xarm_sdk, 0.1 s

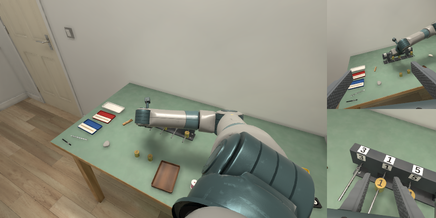R 550 -645 91, 27 -66 -70, -92 -38 0, 50. L 640 -7 436, 0 -95 -30, -100 2 -4, 128. Camera 105 -73 744, 44 -65 -62, -83 -56 0
right.set_servo_cartesian([550.3, -645.3, 91.3, -180.0, -45.8, -67.6])
right.set_gripper_position(330)
left.set_servo_cartesian([640.1, -7.2, 436.1, -172.3, -72.5, -98.3])
left.set_gripper_position(850)

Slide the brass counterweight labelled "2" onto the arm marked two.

right.set_servo_cartesian([526.9, -638.4, 123.7, -180.1, -45.8, -67.7])
left.set_servo_cartesian([640.1, -7.3, 436.3, -172.2, -72.5, -98.4])
